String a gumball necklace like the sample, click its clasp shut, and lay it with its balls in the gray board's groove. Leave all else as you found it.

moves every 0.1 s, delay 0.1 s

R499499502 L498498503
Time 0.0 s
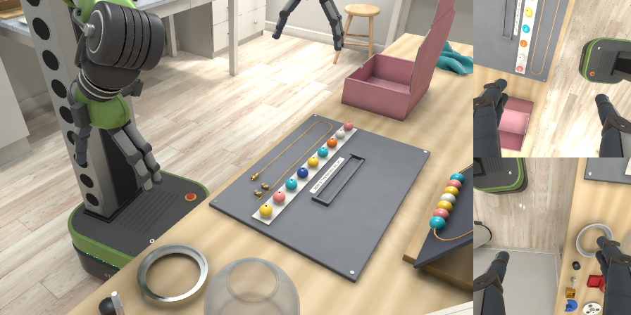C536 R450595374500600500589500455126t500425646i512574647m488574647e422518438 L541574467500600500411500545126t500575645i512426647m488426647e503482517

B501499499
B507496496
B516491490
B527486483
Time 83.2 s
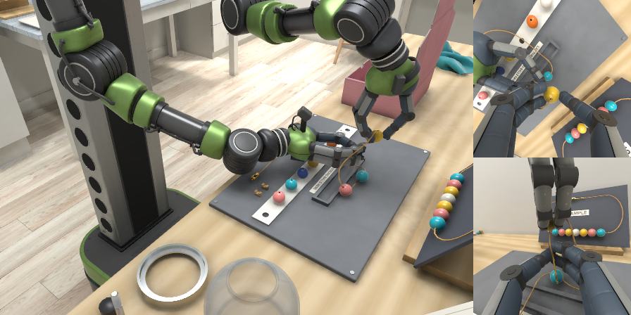C536 R561613409595500470470500405000t500496644i512504646m488504646e428579435 L570602407500600501600500496016t500518645i512484646m488485646e507562480

hold
hold
hold
hold
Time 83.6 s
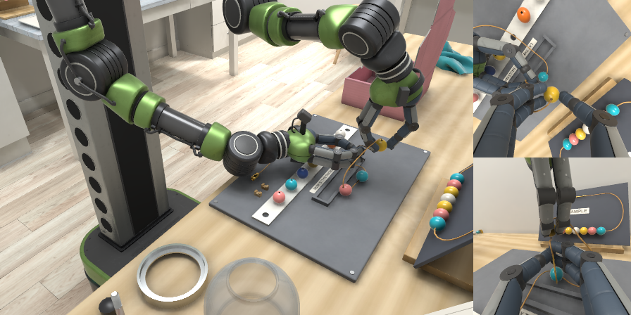C536 R561615409595500470470500405000t500496644i512504646m488504646e428579434 L572606407500600501600500496016t500518645i512484646m488485646e508561480

hold
hold
hold
hold
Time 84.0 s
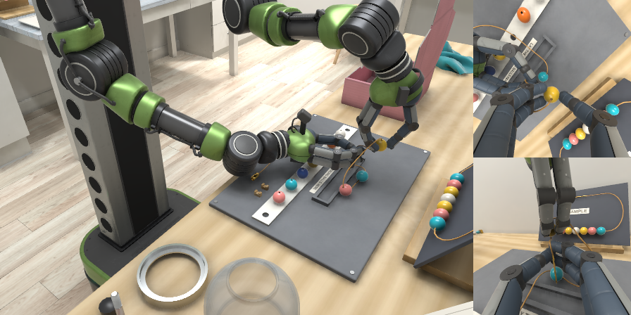C536 R561615410595500470470500405000t500496644i512504646m488504646e428579434 L572606407500600500600500496016t500518645i512484646m488485646e508561480

Rt500504498i500497499m500497498 L497492501
Rt500497500i500503500m500503500 L495485502
Rt500490501i500509501m500509501 L493479502
Rt500488501i500510501m500510501 L491477503
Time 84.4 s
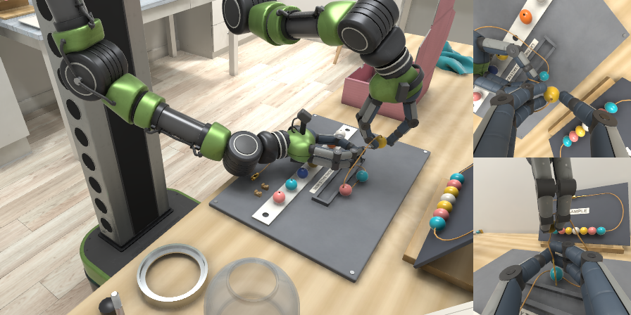C536 R561615410595500470470500405000t500495644i512505646m488505646e428579434 L571603407500600500600500496016t500518645i512484646m488485646e508561480

L489477503
L487477504
Ri500502500m500502500 L486479505
R498499501 L485480505
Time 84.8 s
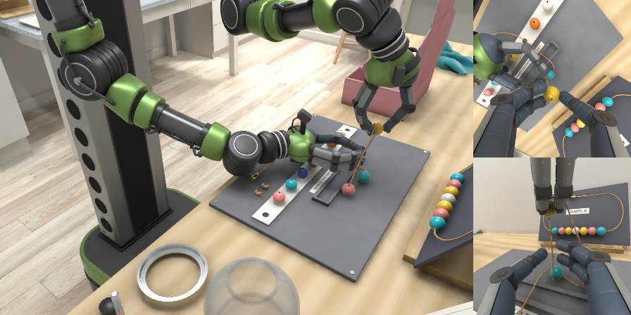C536 R561615410595500470470500405013t500484645i512514647m488514647e428579434 L568596408500600500600500496016t500518645i512484646m488485646e507562480

R492496503 L486483505
R485492505 L488486504
R477484507 L492491503
R473476509
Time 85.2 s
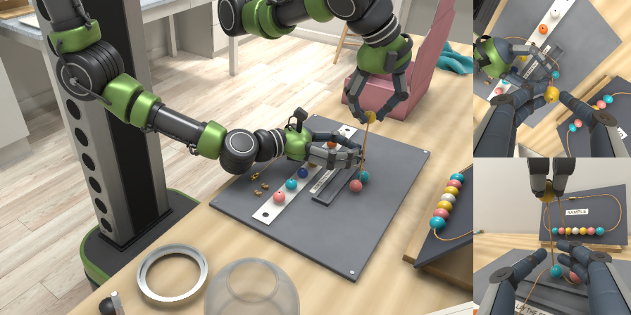C536 R559613410595500470470500405014t500484645i512515647m488515647e426579435 L564590409500600500600500496016t500518645i512484646m488485646e505563480

R474472508
R480472507499500499500
R488480504
hold
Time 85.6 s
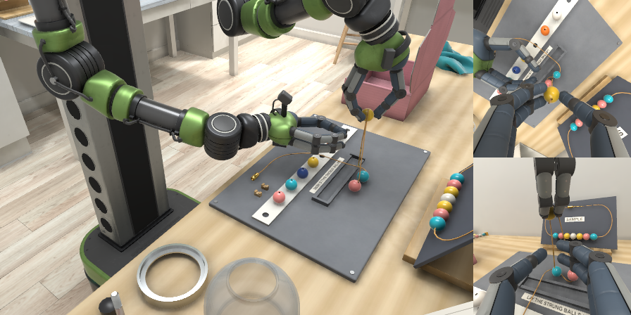C536 R551605413595500470470500405014t500484645i512515647m488515647e415580439 L563590409500600500600500496016t500518645i512484646m488485646e505563480

R498496501
hold
L499499501
hold
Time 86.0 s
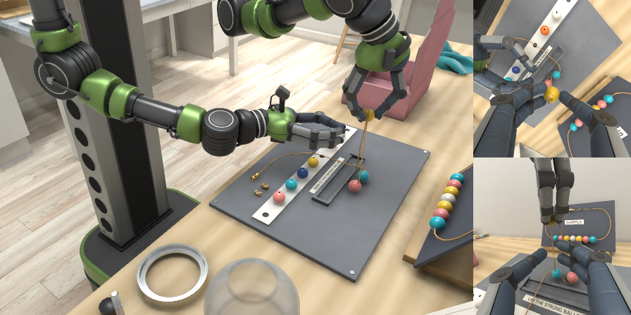C536 R550603413595500470470500405014t500484645i512515647m488515647e413580440 L563590409500600500600500496016t500518645i512484646m488485646e505563480

hold
hold
hold
hold
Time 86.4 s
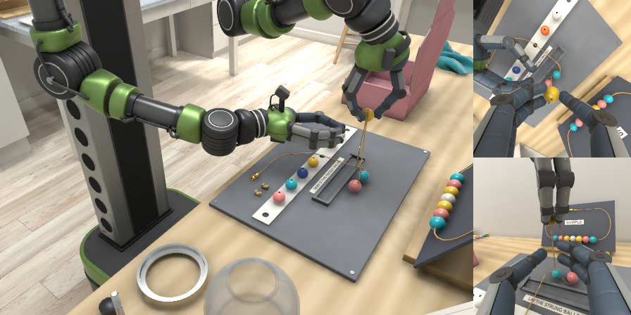C536 R550603413595500470470500405014t500484645i512515647m488515647e413580440 L563590409500600500600500496016t500518645i512484646m488485646e505563480

hold
hold
hold
hold
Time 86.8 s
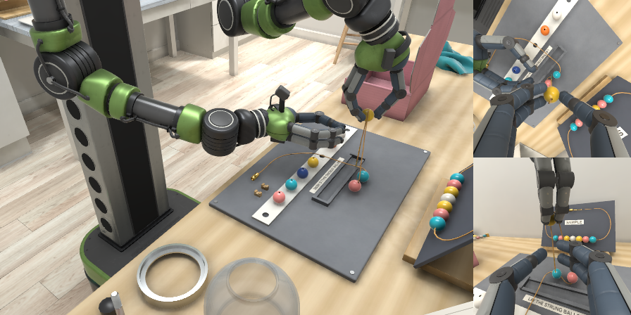C536 R550603413595500470470500405014t500484645i512515647m488515647e413580440 L563590409500600500600500496016t500518645i512484646m488485646e505563480

hold
hold
R505512499
R512524497
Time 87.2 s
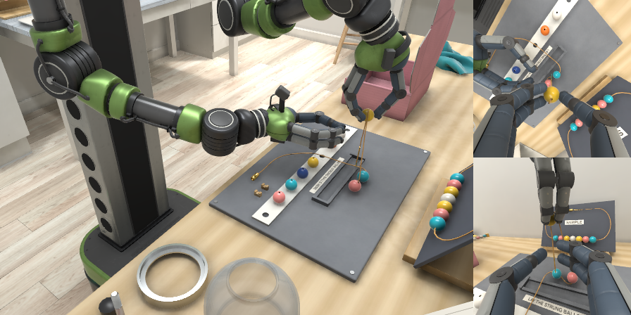C536 R550603413595500470470500405014t500484645i512515647m488515647e413580440 L563590409500600500600500496016t500518645i512484646m488485646e505563480

R520532494
R524530493
R523520493501500501500
R519510494
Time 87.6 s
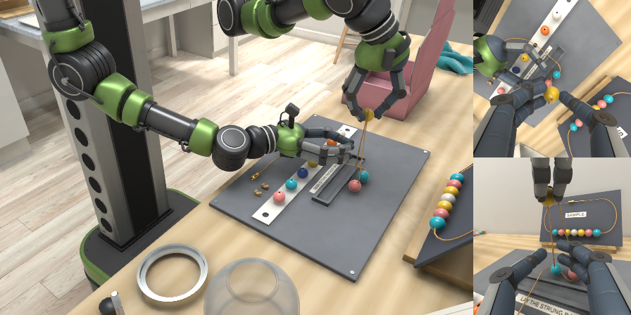C536 R557613411595499470470500405014t500484645i512515647m488515647e421580437 L563590409500600500600500496016t500518645i512484646m488485646e505563480

R511503497
hold
hold
R500499501
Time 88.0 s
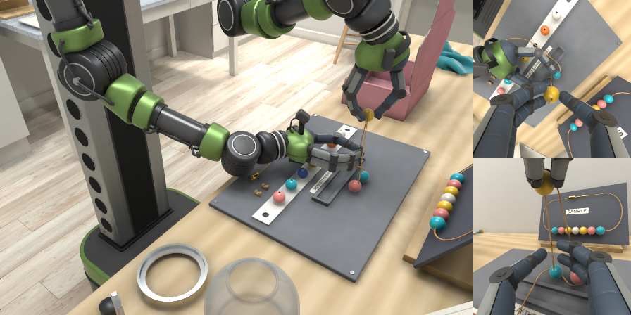C536 R561615410595500470470500405014t500484645i512515647m488515647e427579435 L563590409500600500600500496016t500518645i512484646m488485646e505563481

hold
hold
hold
Rt500504500i500495500m500495500
Rt500505500i500494500m500494500
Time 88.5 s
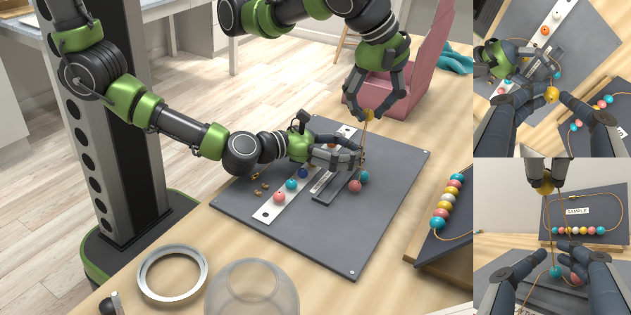C536 R561615410595500470470500405014t500484645i512515647m488515647e427579435 L563590409500600500600500496016t500518645i512484646m488485646e505563481

Rt500505500
Rt500505500i500494500m500494500
Rt500505500i500494500m500494500
Rt500505500
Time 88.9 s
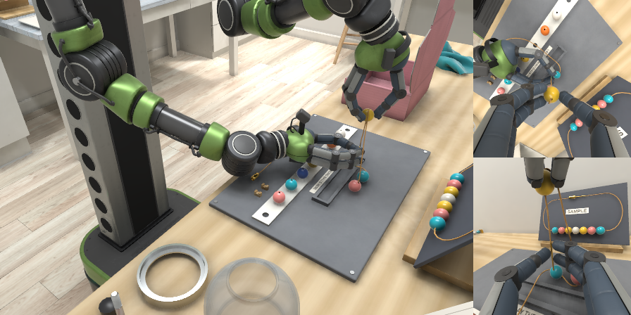C536 R561615410595500470470500405001t500490646i512508647m488508647e427579435 L563590409500600500600500496016t500518645i512484646m488485646e505563481

Rt500502499i500498499m500498499
Rt500505497i500496497m500496497
Rt500508495i500494496m500494496
Rt500507496
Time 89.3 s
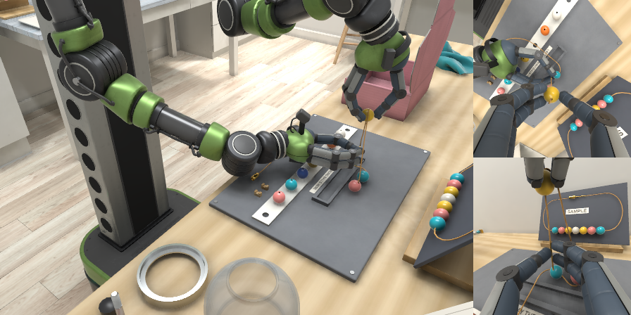C536 R561615410595500470470500405000t500491645i512507647m488507647e427579435 L563590409500600500600500496016t500518645i512484646m488485646e505563481

Rt500507497i500494498m500493498
hold
hold
L503505500
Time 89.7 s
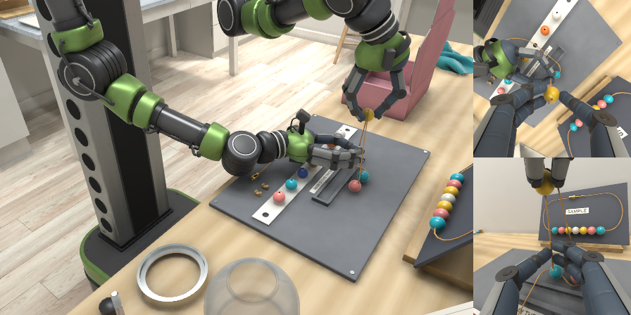C536 R561615410595500470470500405000t500491645i512507647m488506647e427579435 L563590409500600500600500496016t500518645i512484646m488485646e505563481

L507512498
L511518497
L512521497
L513521497499500500500
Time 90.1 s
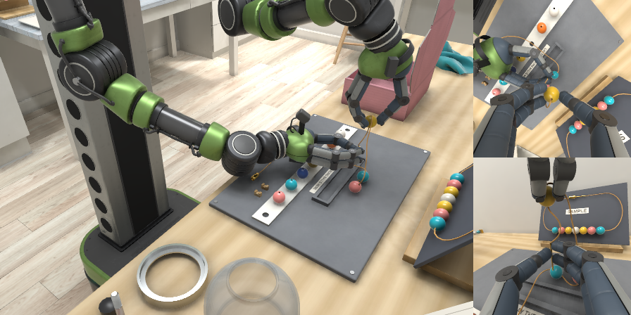C536 R561615410595500470470500405000t500491645i512507647m488506647e427579435 L565594408500600501600500496016t500518645i512484646m488485646e505563480

L513522497
L513522497
L513522497
L513522497
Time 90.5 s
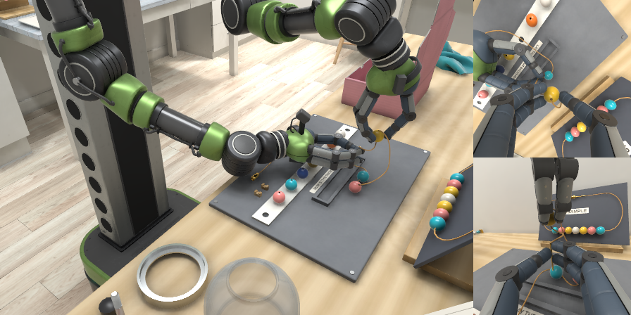C536 R561615410595500470470500405000t500491645i512507647m488506647e427579435 L570601407500600500600500496016t500518645i512484646m488485646e507562480

L512520497
L508514498
L504507500
hold
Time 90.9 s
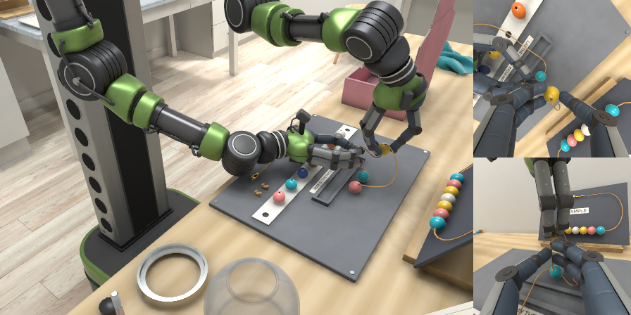C536 R561615410595500470470500405000t500491645i512507647m488506647e427579435 L574608406500600500600500496016t500518645i512484646m488485646e509560479

hold
hold
hold
Lt500498500i500501500m500502500
Lt500499500i500501500m500501500
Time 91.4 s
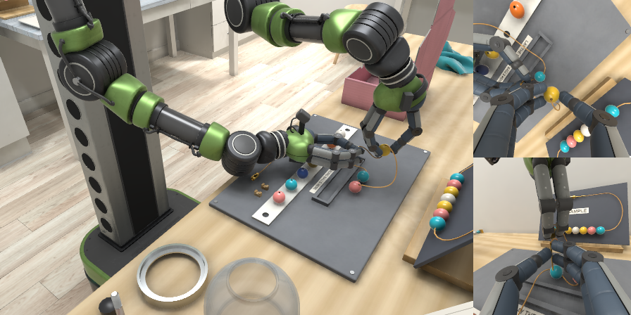C536 R561615410595500470470500405000t500491645i512507647m488506647e427579435 L574608406500600500600500496016t500518645i512484646m488485646e509560479

Lt500501500i500498500m500498500
Lt500503500i500497500m500497500
Lt500504500i500496500m500496500
Lt500507500i500493500m500492500
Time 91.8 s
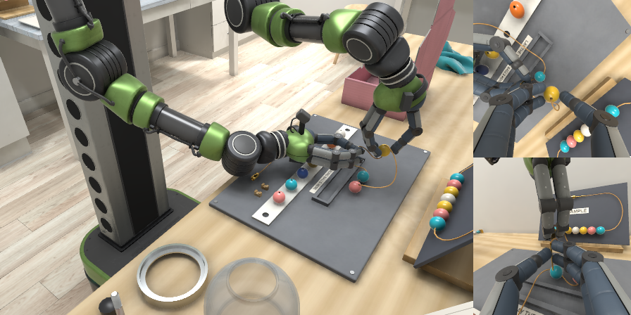C536 R561615410595500470470500405000t500491645i512507647m488506647e427579435 L574608406500600500600500496021t500520645i512482646m488482647e509560479

Lt500505500
hold
hold
Li500499500
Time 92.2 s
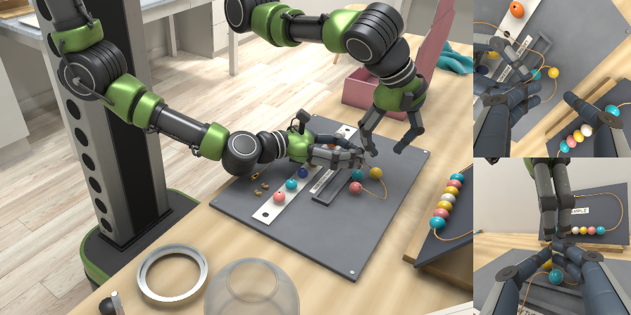C536 R561615410595500470470500405000t500491645i512507647m488506647e427579435 L574608406500600500600500496033t500526646i512476646m488476647e509560479

hold
hold
L505492501500502500500
L514479502500504500500
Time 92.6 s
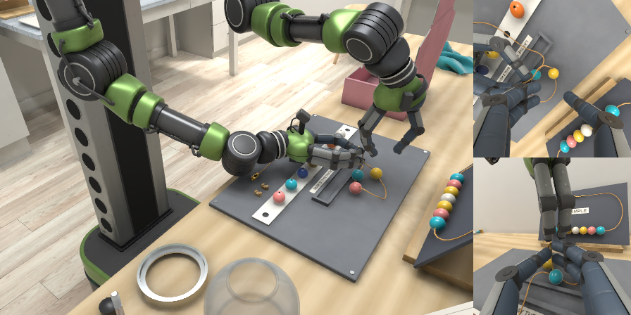C536 R561615410595500470470500405000t500491645i512507647m488506647e427579435 L574608406500600500600500496033t500526646i512475646m488475647e509560479

L525470510500507500500
L531471524500509500500
R500492502 L533478536500509500500
R500478505500499500500 L531486542500509500500
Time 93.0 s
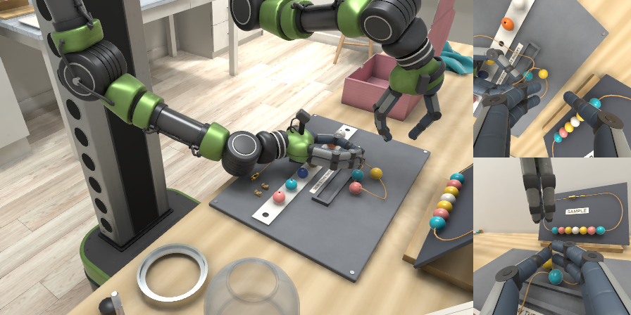C536 R561615409595500470470500405000t500491645i512507647m488506647e427579435 L582600410500600500599500488033t500526646i512475646m488475647e513559479

R500461508500497500500 L526490539500508500500
R500446511500496500500 L519494533500506500500
R501438513499496499500 L512496522500504500500
R501434516499496499500 L506498512
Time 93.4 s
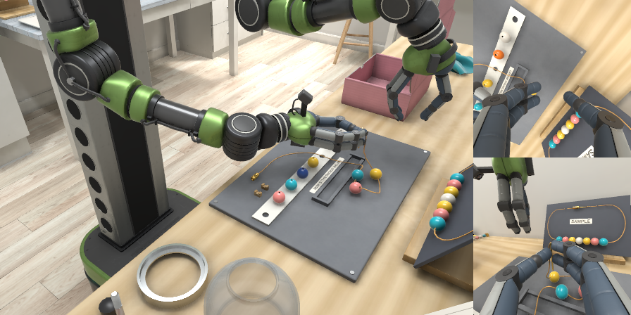C536 R561602412596501473473500404000t500491645i512507647m488506647e424579436 L591597422500600500598500480033t500526646i512475646m488475647e516562486

R501447526500496499500
R500470540500495500500
R499498551500495500500
R498520556500495500500
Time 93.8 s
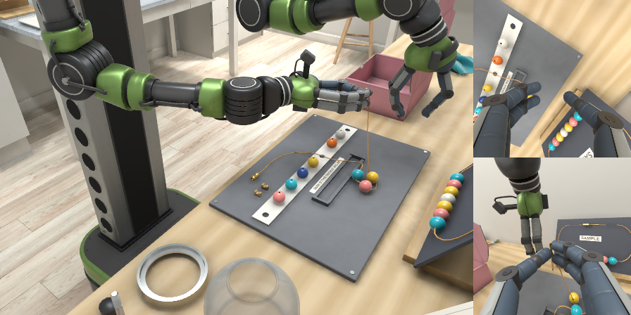C536 R562587421598500478478500402000t500491645i512507647m488506647e420580438 L592597424499600500598501479033t500526646i512475646m488475647e516562488

R498534556500496499500
R498542554500496499500
R498545546500496500500
R498547535500496500500
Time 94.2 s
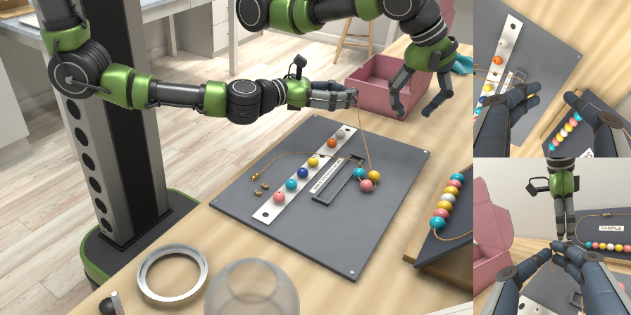C536 R562597440598500482482500402000t500491645i512507647m488506647e419580439 L592597424500600500598500479033t500526646i512475646m488475647e516562488

R499543522500496500500
R499536511
R499523504500498500500
R499513501
